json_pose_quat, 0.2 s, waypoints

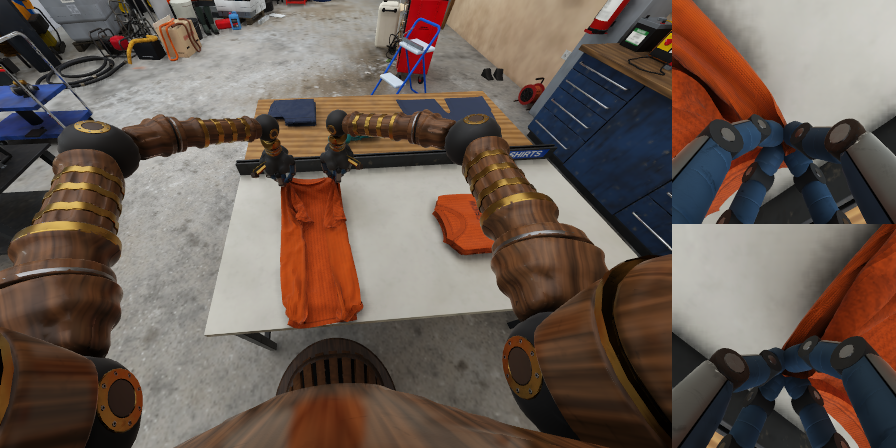R 857 -73 106, 16 0 -99, -3 100 0, 0, tips 0 -8 179, 12 -1 175, -2 11 180, -12 2 179. L 851 163 106, 16 0 -99, -3 100 0, 4, tips 0 12 179, 12 -1 179, -1 -12 180, -13 -2 180. Base. Head -5 55. Camera 113 -6 808, 57 -5 -82, -9 -100 0
{"right": {"position": [0.857, -0.073, 0.106], "rotation": [0.079, -0.015, 0.997, 0.000], "gripper": 0.000, "thumb": [0.000, -0.008, 0.179], "index": [0.012, -0.001, 0.175], "middle": [-0.002, 0.011, 0.180], "ring": [-0.012, 0.002, 0.179]}, "left": {"position": [0.851, 0.163, 0.106], "rotation": [0.081, -0.015, 0.997, 0.000], "gripper": 0.004, "thumb": [0.000, 0.012, 0.179], "index": [0.012, -0.001, 0.179], "middle": [-0.001, -0.012, 0.180], "ring": [-0.013, -0.002, 0.180]}, "base": [0.000, 0.000, 0.000], "head": [-0.087, 0.958]}

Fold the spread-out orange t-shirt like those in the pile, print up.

{"right": {"position": [0.877, -0.072, 0.085], "rotation": [0.057, -0.015, 0.998, 0.000], "thumb": [0.000, 0.023, 0.156], "index": [-0.021, 0.000, 0.148], "middle": [0.000, -0.034, 0.142], "ring": [0.030, 0.000, 0.144]}, "left": {"position": [0.871, 0.163, 0.086], "rotation": [0.057, -0.014, 0.998, 0.002], "gripper": 0.000, "thumb": [0.000, -0.020, 0.156], "index": [-0.031, 0.000, 0.143], "middle": [0.000, 0.032, 0.142], "ring": [0.032, 0.000, 0.142]}, "head": [-0.089, 0.959]}
